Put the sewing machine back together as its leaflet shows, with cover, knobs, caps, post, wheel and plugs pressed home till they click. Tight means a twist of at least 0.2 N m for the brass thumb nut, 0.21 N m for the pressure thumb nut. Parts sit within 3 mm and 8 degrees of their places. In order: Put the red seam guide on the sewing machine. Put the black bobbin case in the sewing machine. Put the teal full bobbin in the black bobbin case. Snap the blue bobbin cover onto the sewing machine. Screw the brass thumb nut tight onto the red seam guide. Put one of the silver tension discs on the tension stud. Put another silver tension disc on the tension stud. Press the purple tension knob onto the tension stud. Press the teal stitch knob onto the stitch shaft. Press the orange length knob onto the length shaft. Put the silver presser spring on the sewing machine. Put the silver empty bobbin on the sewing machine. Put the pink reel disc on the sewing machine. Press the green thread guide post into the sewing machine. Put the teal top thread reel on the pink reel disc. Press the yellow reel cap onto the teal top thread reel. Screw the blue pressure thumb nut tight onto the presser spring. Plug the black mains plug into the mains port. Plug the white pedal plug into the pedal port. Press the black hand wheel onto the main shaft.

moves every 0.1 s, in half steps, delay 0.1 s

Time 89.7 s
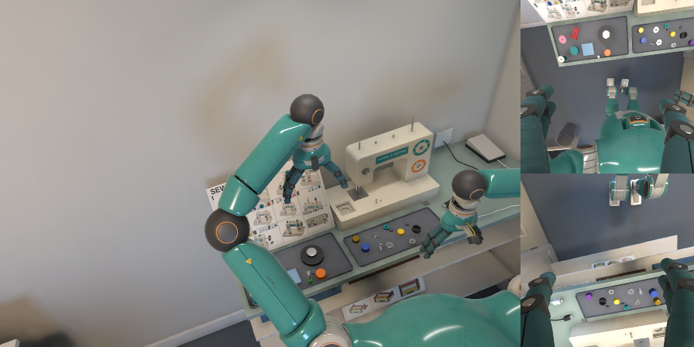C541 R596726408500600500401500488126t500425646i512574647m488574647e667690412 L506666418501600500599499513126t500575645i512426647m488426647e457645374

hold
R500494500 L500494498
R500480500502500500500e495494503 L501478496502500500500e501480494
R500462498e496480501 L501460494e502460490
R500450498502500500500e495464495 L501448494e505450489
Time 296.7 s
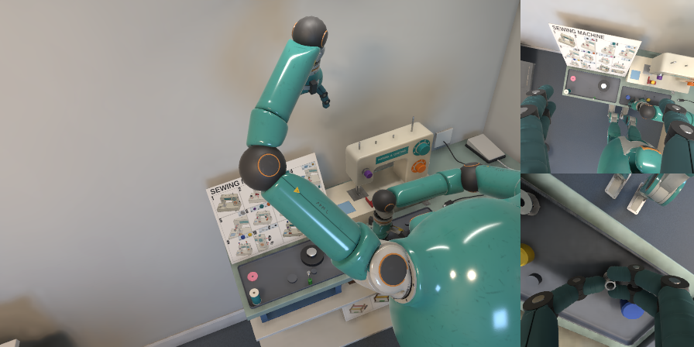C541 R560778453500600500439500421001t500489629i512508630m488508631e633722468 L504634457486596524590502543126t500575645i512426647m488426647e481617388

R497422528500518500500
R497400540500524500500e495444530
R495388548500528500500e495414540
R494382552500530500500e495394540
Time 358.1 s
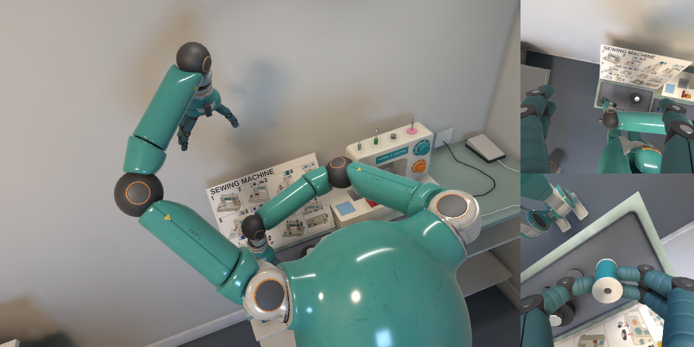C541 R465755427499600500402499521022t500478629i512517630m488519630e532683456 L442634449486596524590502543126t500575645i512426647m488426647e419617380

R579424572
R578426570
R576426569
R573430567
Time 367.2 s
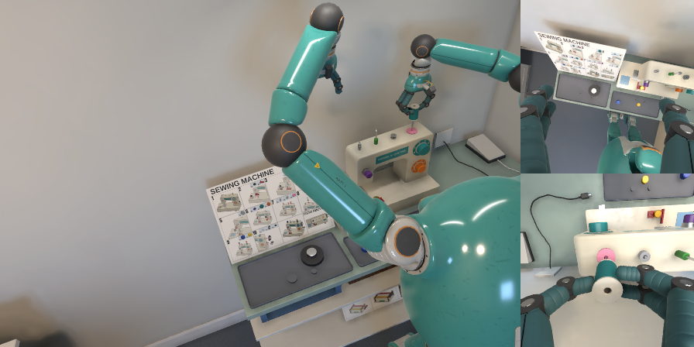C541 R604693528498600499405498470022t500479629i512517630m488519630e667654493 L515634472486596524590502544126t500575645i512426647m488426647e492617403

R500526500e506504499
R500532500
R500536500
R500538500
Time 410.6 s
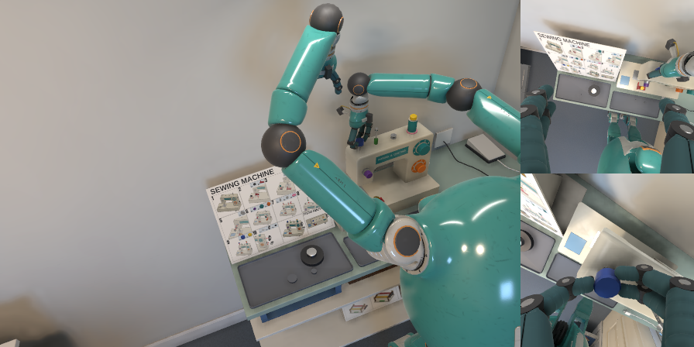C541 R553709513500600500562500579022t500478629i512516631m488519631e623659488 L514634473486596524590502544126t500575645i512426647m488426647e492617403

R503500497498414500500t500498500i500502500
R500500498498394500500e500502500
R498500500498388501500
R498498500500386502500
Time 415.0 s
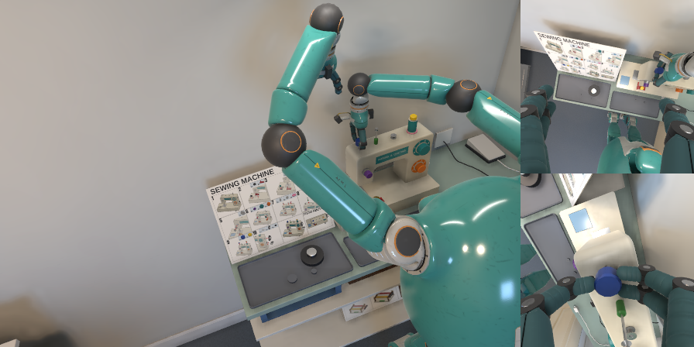C541 R553709513500600500507500600022t500479629i512518630m488519631e623660489 L514634473486596524590502544126t500575645i512426647m488426647e492617403

R500498500500606500500t500505498i500495498m500495498
R500498498500562500500t500502499i500498499m500498499
R500498498500510500500t500499500i500501500m500501500
R500500498500456500500t500498500i500502500m500502500
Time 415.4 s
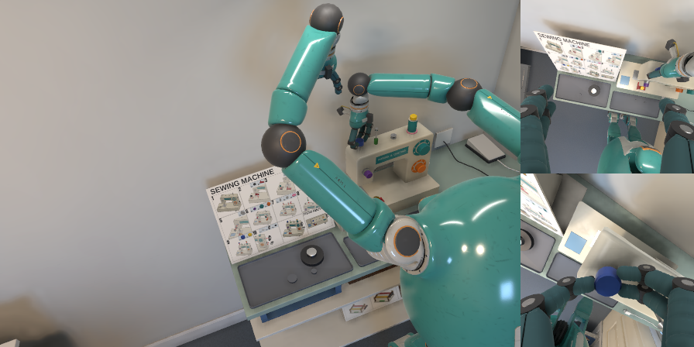C541 R553708513500600500562500579022t500479629i512518631m488519631e623659489 L514634473486596524590502544126t500575645i512426647m488426647e492617403

R500500498500416500500
R500500500498394500500e500502500
R500500500498386500500
R500500500500386500500
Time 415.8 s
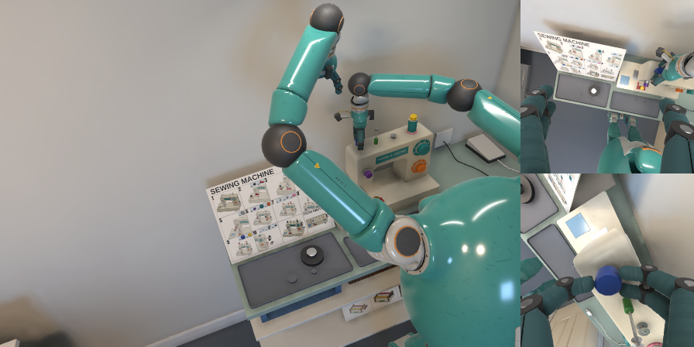C541 R553708513500600500503500600026t500477630i512520631m488520631e623660489 L515634473486596524590502544126t500575645i512426647m488426647e492617404

R500500500500386502500
R500500500498386500500e499502498
R500500500498386500500
R498498500500384500500
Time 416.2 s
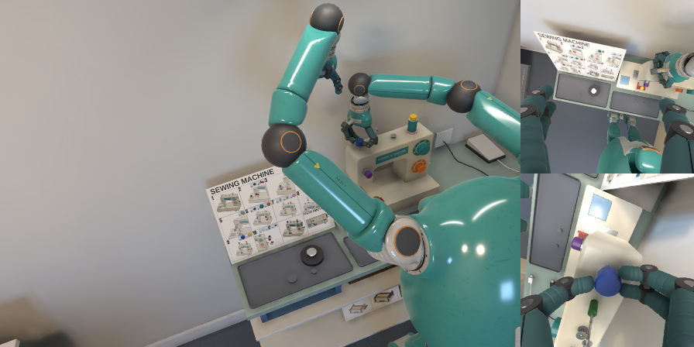C541 R553708513500600500427500568026t500477630i512520631m488521631e623661489 L515634473486596524590502544126t500575645i512426647m488426647e492617404

R500502500500392500500
R500500502500432500500t500501500
hold
R500500500
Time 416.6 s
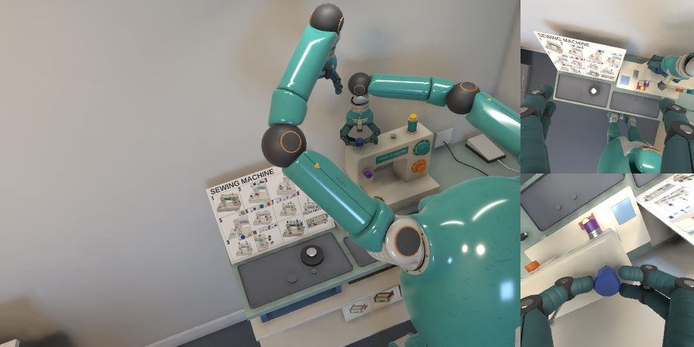C541 R553708513500600500401500513026t500477630i512520631m488521631e623662489 L515634473486596524590502544126t500575645i512426647m488426647e492617403

R500500500500500500500t500501499
Ri500496500m500495499
R500500500500504500500t500501500i500495500
R500500500500514500500i500495500m500495500
R500500500500550500500i500495500m500501500e500492498
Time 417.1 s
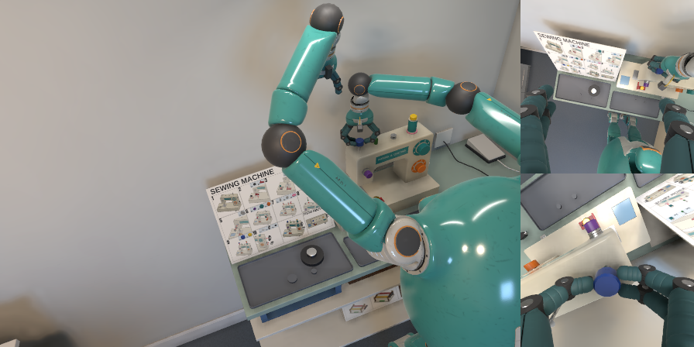C541 R553708513500600500401500515024t500477630i512517631m488518631e623662489 L515634473486596524590502544126t500575645i512426647m488426647e492617403

R502500500500586500500t500503499i500499499m500498499
R502500500500606500500t500506497i500498498m500495497
R502502500500612500500t500509495i500495496m500492496
R502500500500614498500i500493497m500491496e500490498
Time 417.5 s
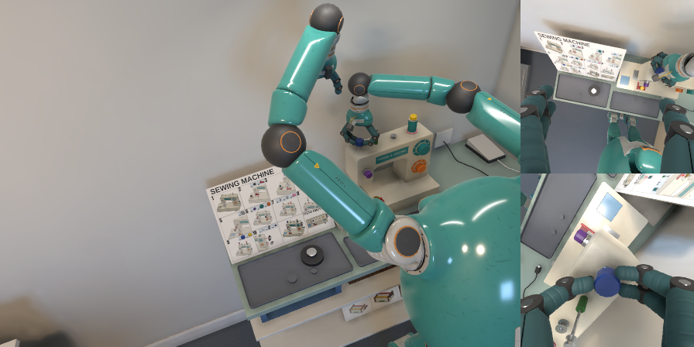C541 R553708512500600500423500563022t500478630i512517631m488519631e623661489 L514634473486596524590502544126t500575645i512426647m488426647e492617403

R502500500500614498500
R502500499500614500500
R502498499502616500500t500508497
R502500499500616500500e502490499
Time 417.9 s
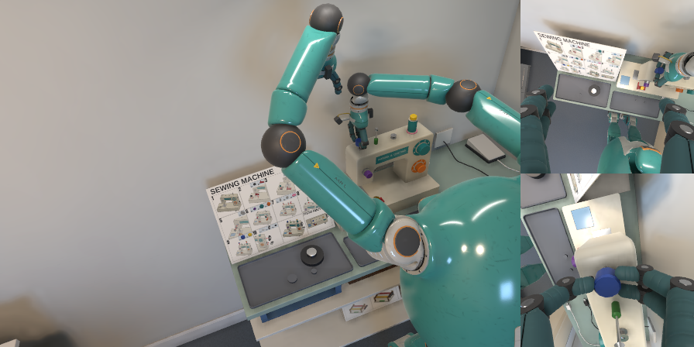C541 R553709513500600500507500600022t500479629i512517631m488519631e623660489 L514634473486596524590502544126t500575645i512426647m488426647e492617404

R503500497500606500500t500506498i500495498m500494497
R503498497500562500500t500502499i500498499m500498499
R503498497500508500500t500499500i500501500m500501500
R501500496498454500500t500498500i500502500m500502500
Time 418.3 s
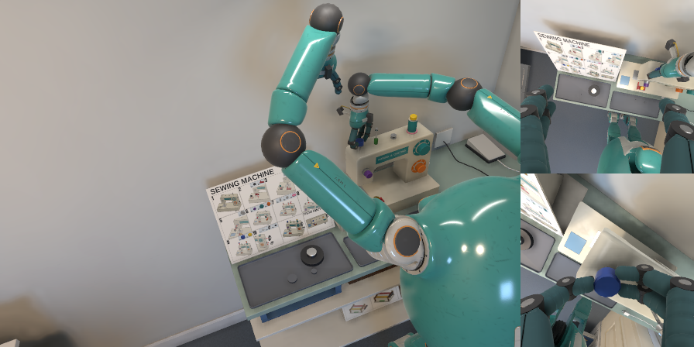C541 R553708513500600500562500579022t500478629i512517631m488519631e623659489 L514634473486596524590502544126t500575645i512426647m488426647e492617404

R501500496498416500500i500502500m500502500
R500500498500394500500e500504500
R500500500500386500500
R498500500498386500500t500501500i500499499
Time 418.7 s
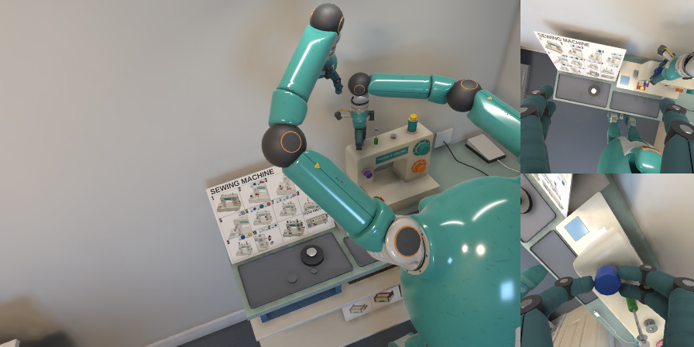C541 R553708513500600500514500599026t500477629i512520631m488521631e623660489 L515634473486596524590502544126t500575645i512426647m488426647e492617403

R498502500498386500500
R500500500500386502500e503500503
R502498500500386502500
R502498500500386500500t500500499
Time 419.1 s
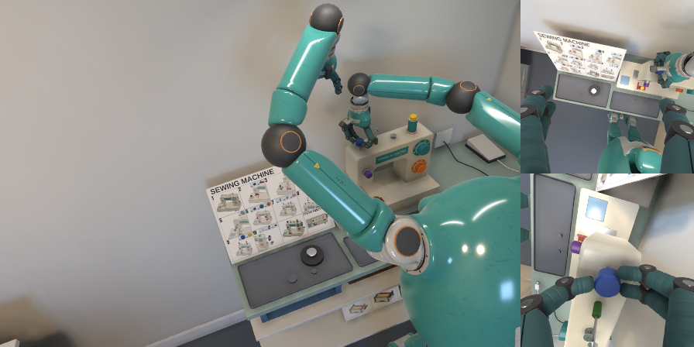C541 R553708513500600500427500568026t500477630i512519630m488521631e623661489 L514634473486596524590502544126t500575645i512426647m488426647e492617403

R500500500498394500500t500501500i500496500m500495499
R500502500500436500500i500500501
R500500500500488500500m500494499
R500500500500544500500t500504499i500498499m500499499e499492498
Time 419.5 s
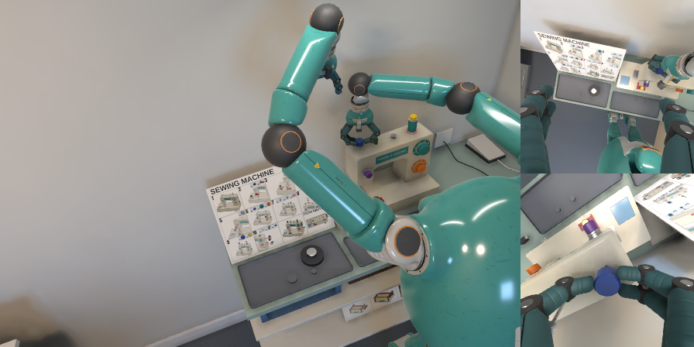C541 R553708513500600500401500516024t500477629i512518631m488519631e623662489 L514634473486596524590502544126t500575645i512426647m488426647e492617403

R500500500500586500500t500507497i500495497m500497498
R500500500500606500500t500505498i500496498
R500500500500612500500t500505498m500496498
R500500500500614498500t500505498m500495498e500490498
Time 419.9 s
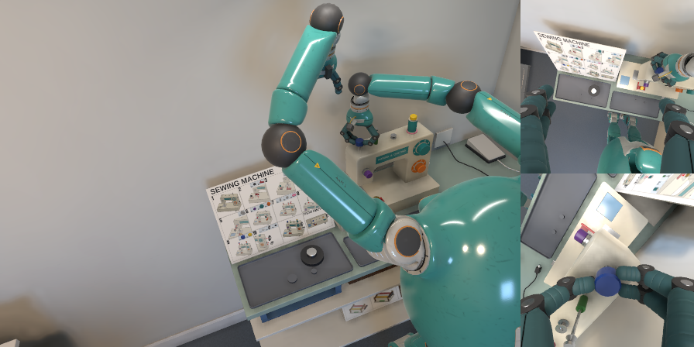C541 R553708513500600500422500563022t500479629i512517630m488519631e623661489 L515634473486596524590502544126t500575645i512426647m488426647e492617403

R500500500502616499500t500506497i500496498
R500500500502616500500i500495498
R502500500500614500500t500506497m500494498
R502500499500614500500t500507497m500494497e500490498
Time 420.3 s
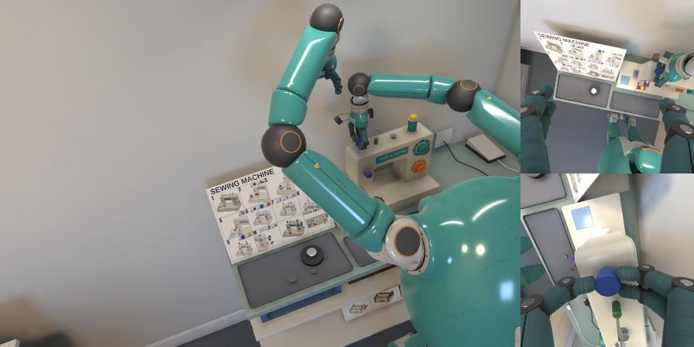C541 R553709513500600500507500600022t500479629i512518630m488519631e623660489 L514634473486596524590502544126t500575645i512426647m488426647e492617403

R500500498500606500500t500505498i500496498m500495498
R500500498500564500500t500502499i500498499m500498499
R502500499500510500500t500499500i500501500m500501500
R500498498500454500500t500498500i500502500m500502500
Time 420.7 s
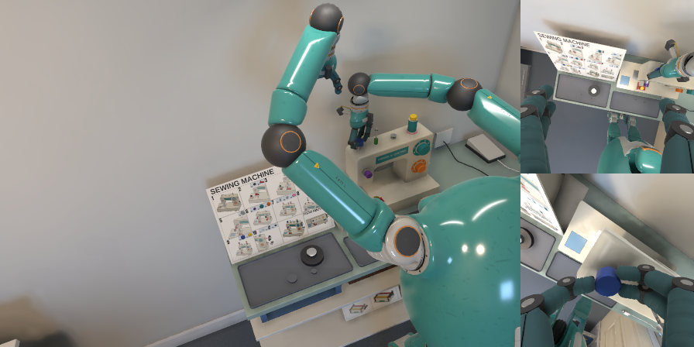C541 R553709513500600500562500579022t500479629i512518630m488519631e623659488 L514634473486596524590502544126t500575645i512426647m488426647e492617403

R500500498500414500500
R500500500500394500500
R500500500500388500500e500502500
R500500500498386500500
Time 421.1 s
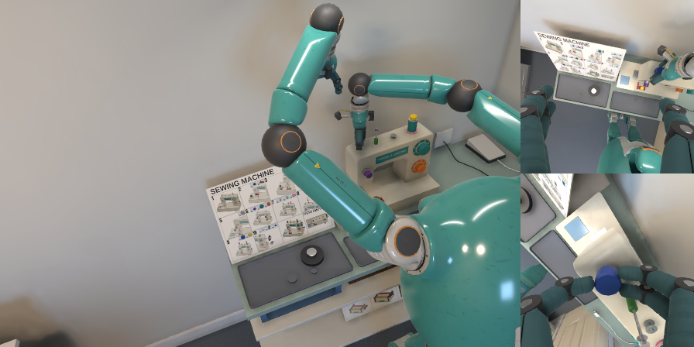C541 R553708513500600500514500599026t500477629i512520631m488521631e623660489 L515634473486596524590502544126t500575645i512426647m488426647e492617403

R500500500498386500500
R500502500498386500500
R500500500500386502500t500501500e503500503
R500500500500386502500
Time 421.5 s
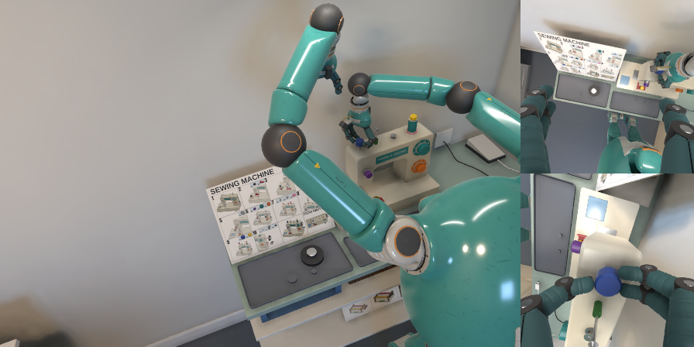C541 R553709512500600499427501568026t500477629i512520631m488521631e623661489 L515634473486596524590502544126t500575645i512426647m488426647e492617403

R500498500500394500500i500496500m500496500
R500500500500436500500i500495500m500495500
R500500502500488500500i500495500m500495500
R500500502500544500500i500500499m500499500
